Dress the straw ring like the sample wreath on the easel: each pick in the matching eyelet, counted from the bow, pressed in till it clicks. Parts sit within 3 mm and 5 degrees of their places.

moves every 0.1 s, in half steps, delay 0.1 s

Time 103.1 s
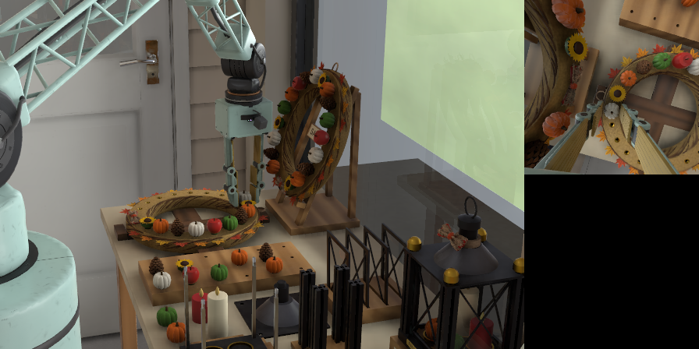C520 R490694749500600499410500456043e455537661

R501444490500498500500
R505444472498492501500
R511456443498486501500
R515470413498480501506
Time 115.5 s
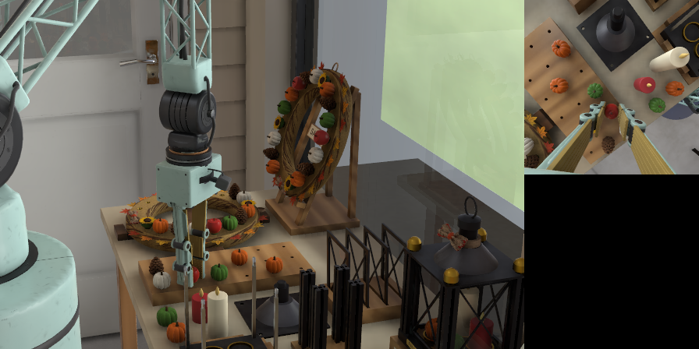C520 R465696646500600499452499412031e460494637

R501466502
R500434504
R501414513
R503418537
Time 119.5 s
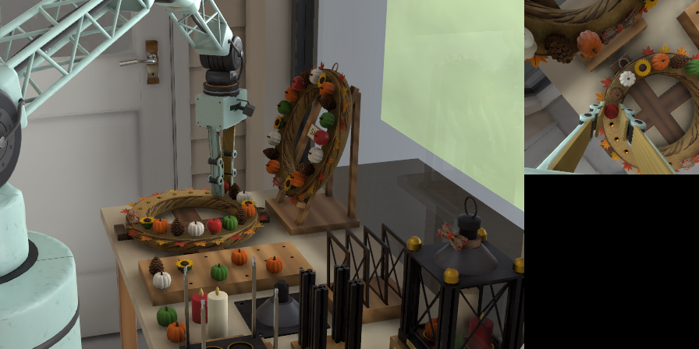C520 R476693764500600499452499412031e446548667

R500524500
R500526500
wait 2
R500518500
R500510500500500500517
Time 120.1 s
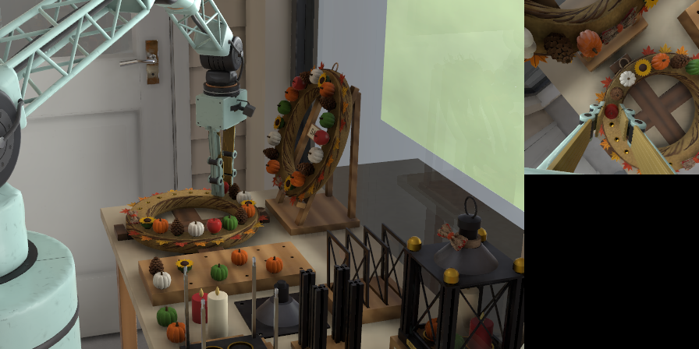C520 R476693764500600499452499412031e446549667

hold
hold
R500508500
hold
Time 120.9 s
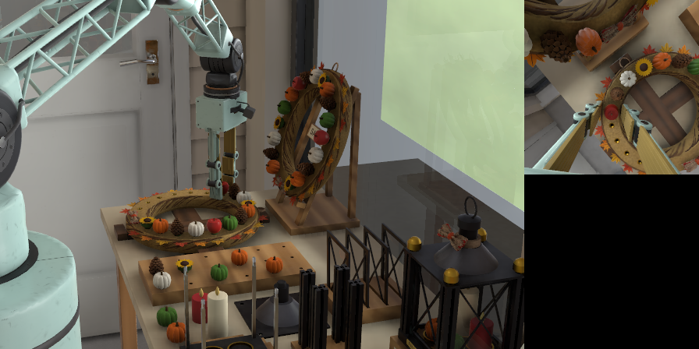C520 R476694764500600499452499412048e446549667

R500480500
R501458497
R501438486
R505440468
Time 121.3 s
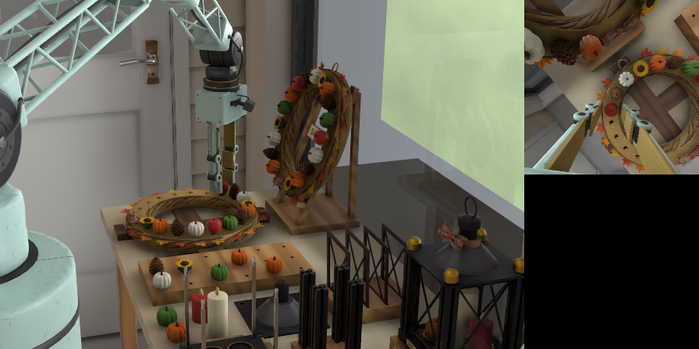C520 R476687762500600500452500412048e446542666

R509456435
R514474407498498501500
R516490390
R516496385
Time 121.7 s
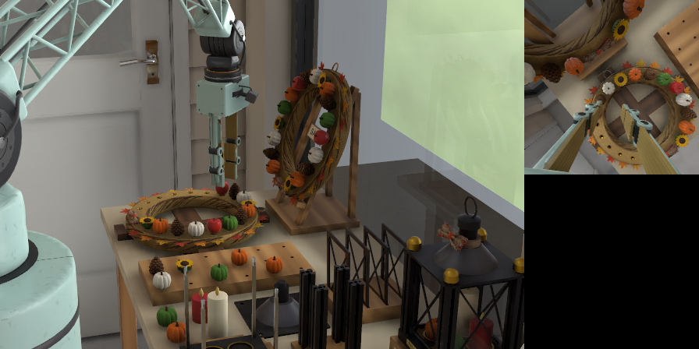C520 R479680745500600501453501412048e448521658

R516498385496498500500
R517498387
R516498385494498501500
R516500385494498501500
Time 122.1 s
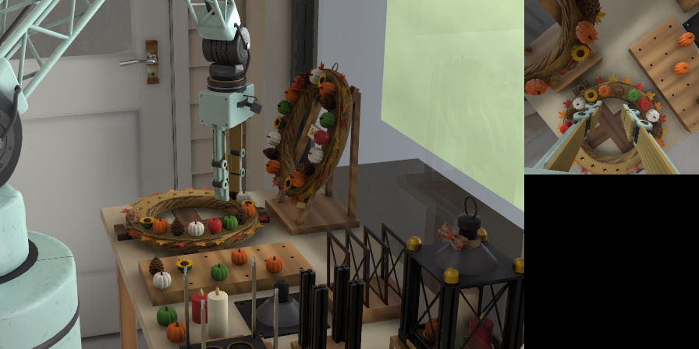C520 R482680720501600501454502411048e453505648

R516502385
R516500385496498500500
R517500387
R515500388494498501500
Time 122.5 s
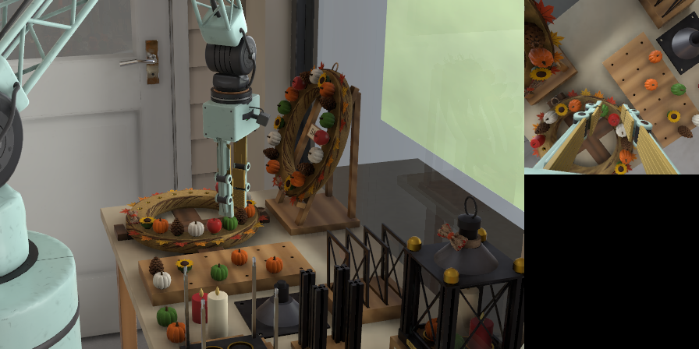C520 R486680695501600502455502411048e458495639

R514504391494498501500
R515510397
R513518417
R510528437496498500500
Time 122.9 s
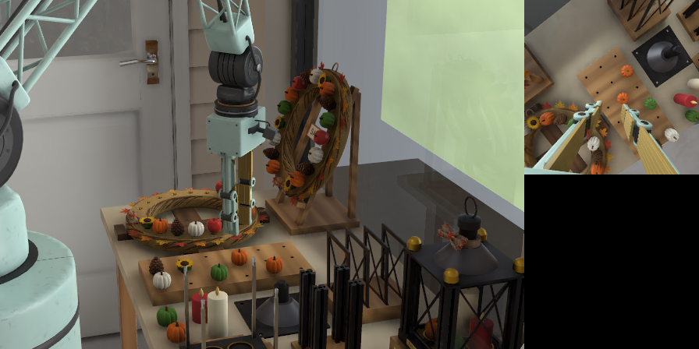C520 R489681674500600501456501410048e464489631

R504530463
R502524483
hold
R500504500
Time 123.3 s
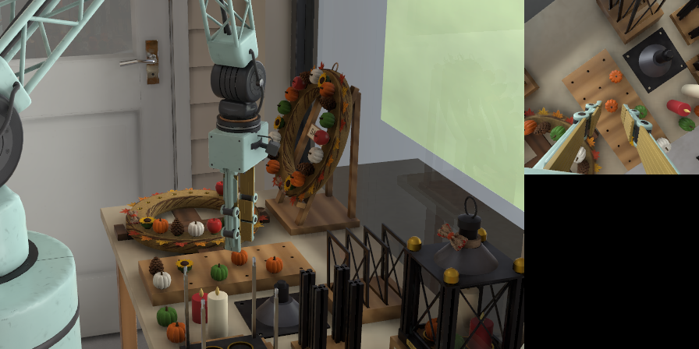C520 R489686669500600500457500410048e467492632

R500500500498500501500
R500500500
hold
R500502500
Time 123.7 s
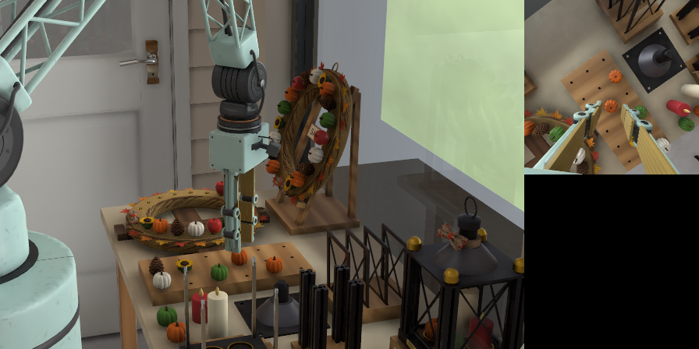C520 R489686669500600499457499410048e467492632

R501514502
R501528502
R499540503
R498542501500500500460
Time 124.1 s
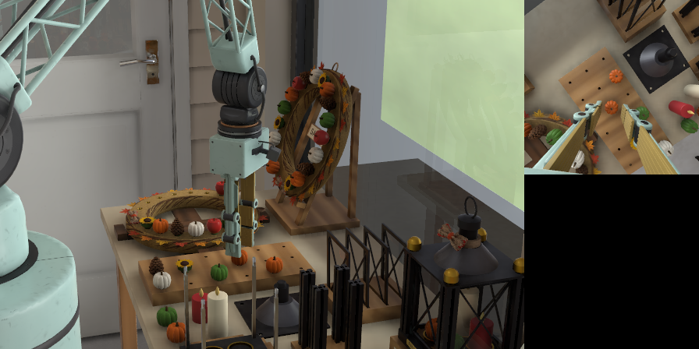C520 R489691669500600499457499410048e468496634

R500532500502500499460
R502518499502500499460
R500508500502500499460
R500504500500500500490
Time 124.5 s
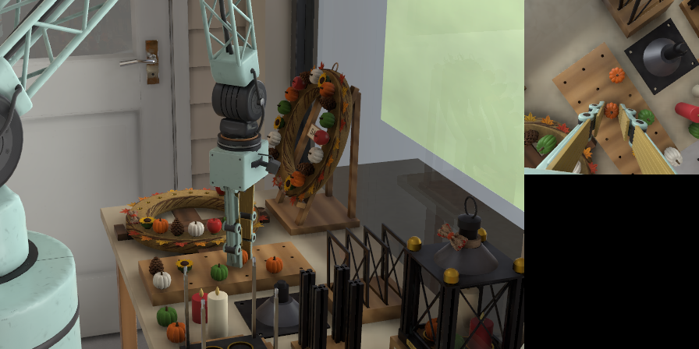C520 R489696669500600499457499410034e470500636

R500504500500500500490
R500504500500500500490
hold
hold
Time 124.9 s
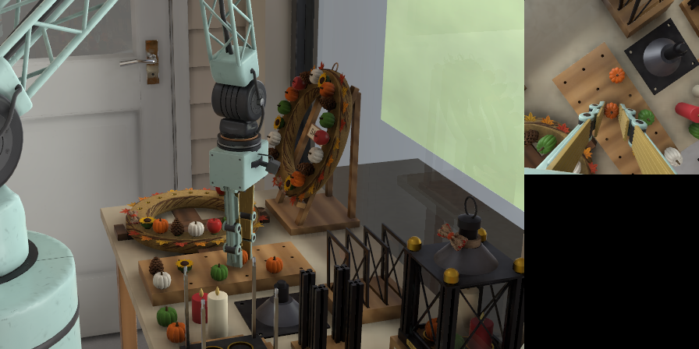C520 R489696669500600499457499410034e469500636

hold
R500484500
R501462502
R499430507
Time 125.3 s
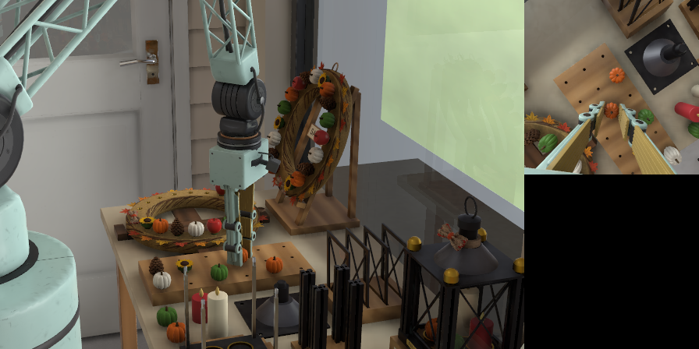C520 R489692669500600499457500410034e469497635

R496412518500498500500
R489418541498494501500
R484440569498492501500
R480472594498492501500
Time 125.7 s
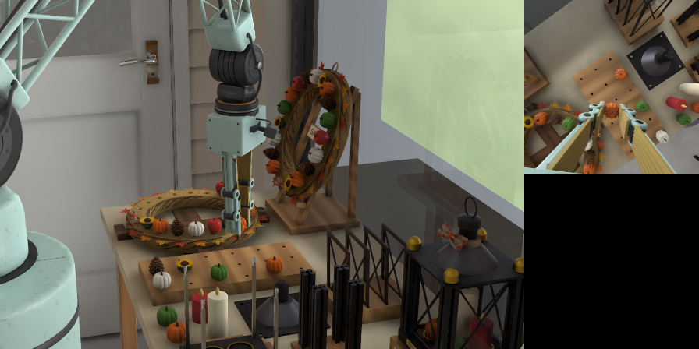C520 R487676677500600500460500408034e461486631

R475492606500492500500
R473502611502492499500
R473502611503492501500
R472502610504492500500
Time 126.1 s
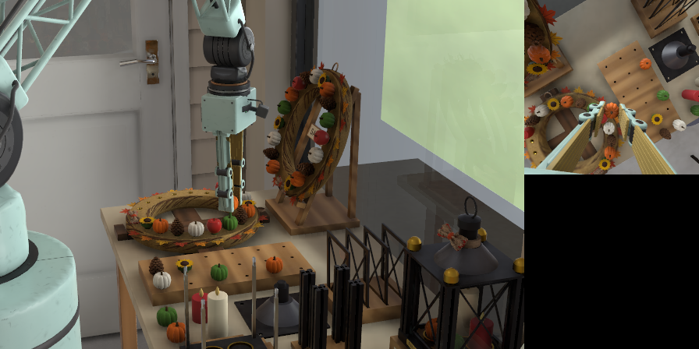C520 R482675700500600497465497406034e454494640

R473504611505492502500
R473504611504492500500
R473504611504492500500
R472504610506492499500
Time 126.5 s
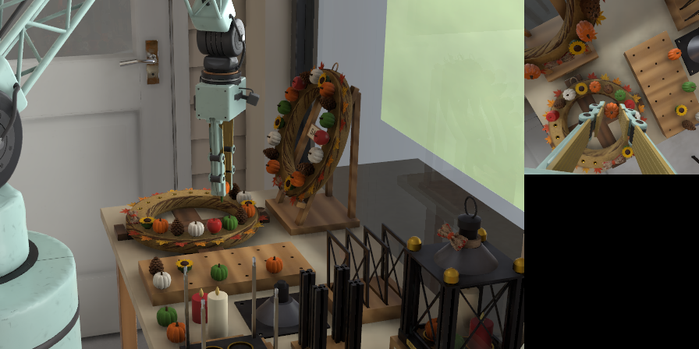C520 R476675724500600497471497404034e448505650

R474502609506492499500
R475502610504492500500
R473504611505492502500
R475510606505492502500
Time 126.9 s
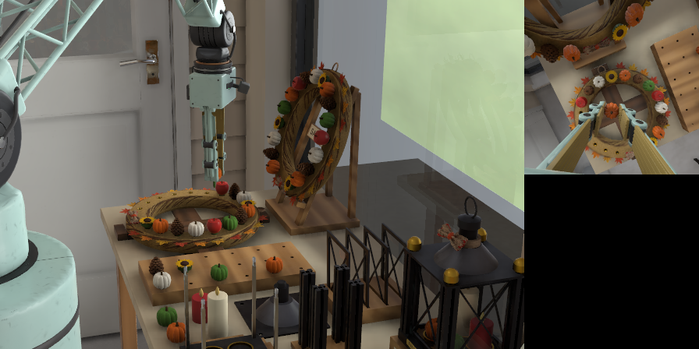C520 R471675747500600497477497403034e443520659

R477512598506492499500
R482520582506494499500
R486528561506496499500
R493528536
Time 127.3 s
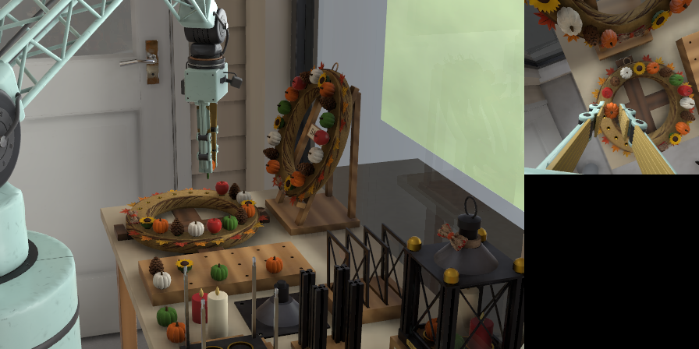C520 R467678765500600497481497402034e439537666

R496524518
hold
R498506501
hold
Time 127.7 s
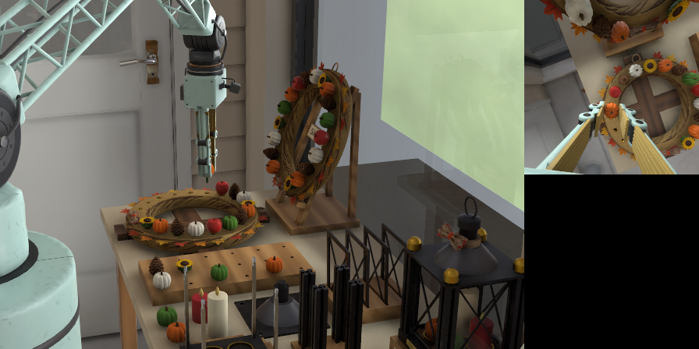C520 R466681767500600499481500402034e439540667

hold
R501516502
R499530503
R499542503
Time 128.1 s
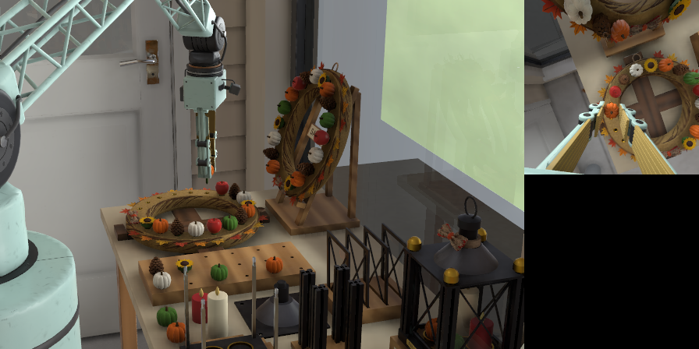C520 R466684767500600499481499402034e439543668

R498538501
R500530500
R500528500
R500526500
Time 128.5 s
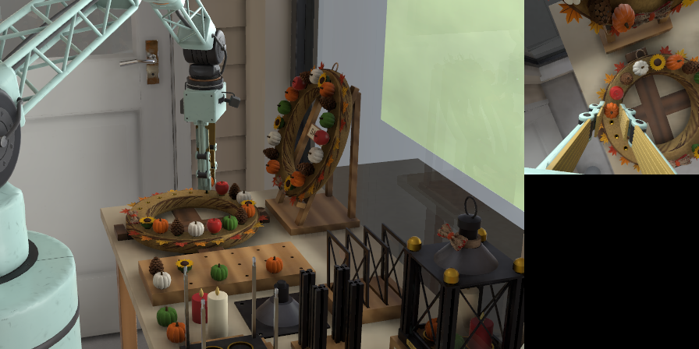C520 R466692767500600499481499402034e440548669

R500524500
R500520500
R500524500
R500526500
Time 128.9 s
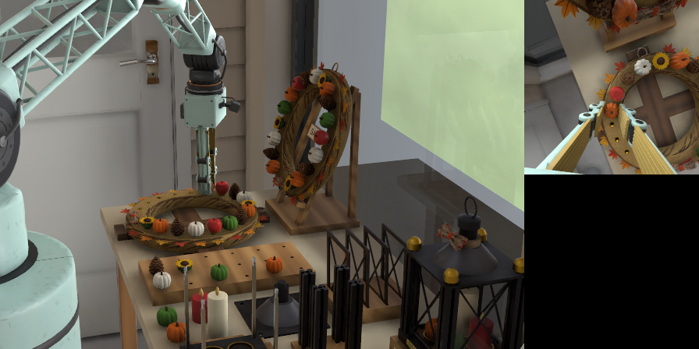C520 R466693767500600499481499402034e440550669

hold
hold
R499518498
R500510500500500500515
hold
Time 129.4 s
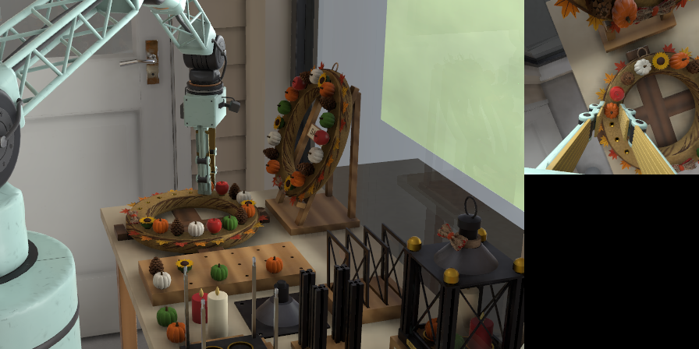C520 R466693767500600499481499402034e440549669

hold
R500506500
hold
hold
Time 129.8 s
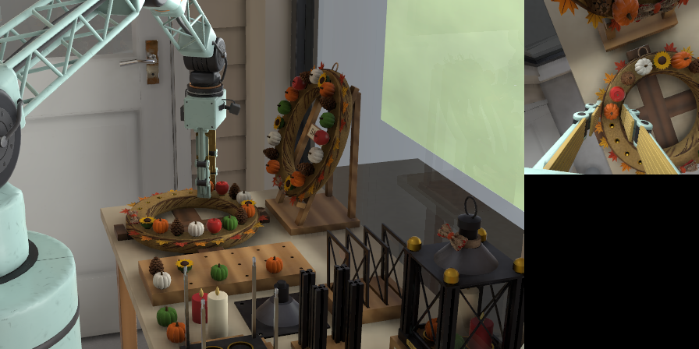C520 R466694767500600499481499402049e440550670

hold
R500480500
R501458497
R502440487
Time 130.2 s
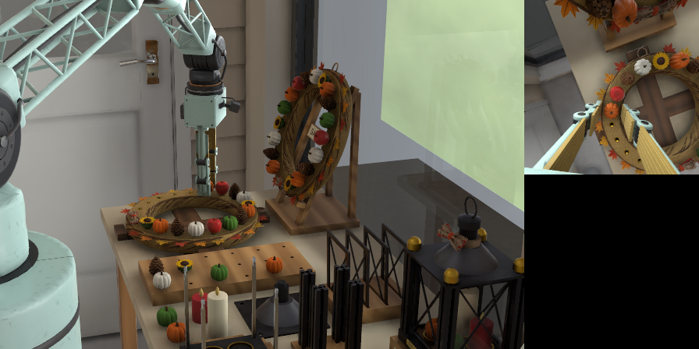C520 R466690767500600500481500402049e439546669

R504440470
R507454439
R511472409
R513488392
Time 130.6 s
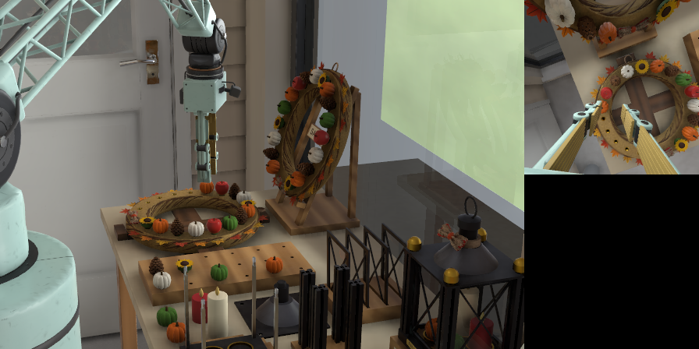C520 R467681755501600501481501402049e441527663

R514494386
R512498387
R512498387
R514500386
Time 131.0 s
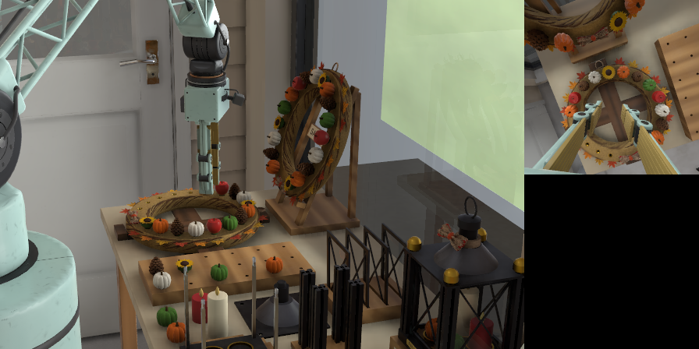C520 R470680731501600502481502402049e444509653

R514500386
R514500386
R513500389
R513500389
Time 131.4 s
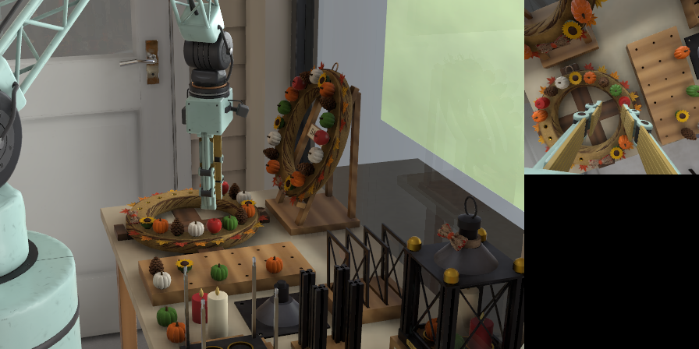C520 R473680707500600502481502402049e449497644

R512500387
R514500386
R514500386
R513500389
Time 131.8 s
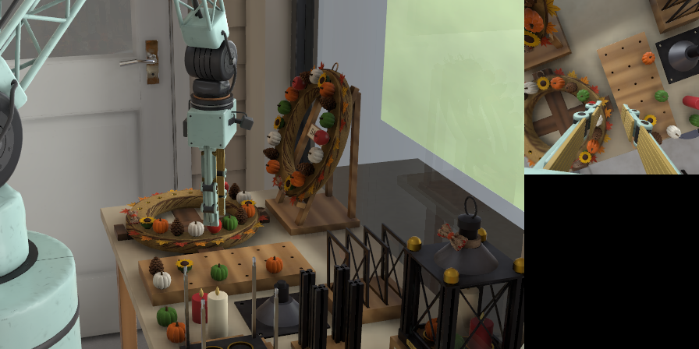C520 R476680683500600502481502402049e454488636

R513502389
R514504394
R513510401
R509520419
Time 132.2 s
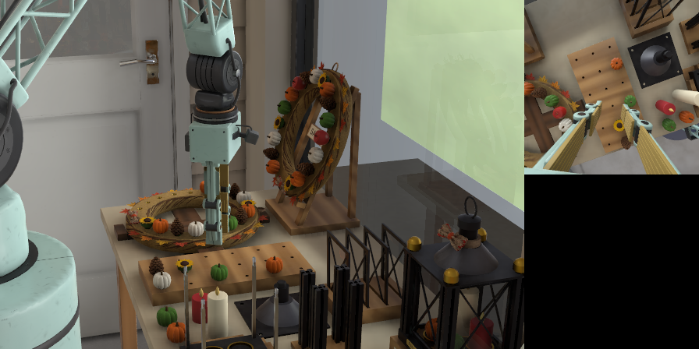C520 R478680660500600501481501402049e461483628

R508526441
R504528466
R502522483
R500514496
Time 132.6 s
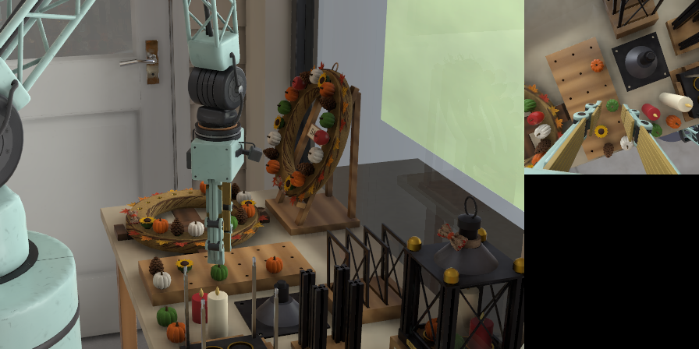C520 R479685651500600500481500402049e466486628

hold
hold
hold
R501514502
